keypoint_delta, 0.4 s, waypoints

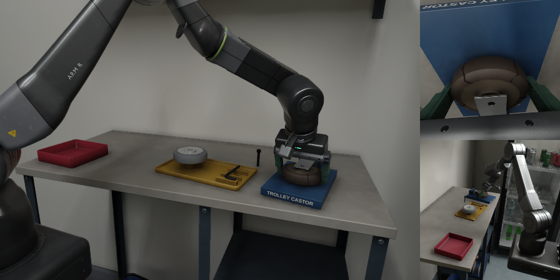R 238 285 700, 21 91 36, -86 0 51, 99. Base. Camera 324, 0 27 96, 100 -2 0

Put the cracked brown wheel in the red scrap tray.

R484499474496500502504500498 B500500500
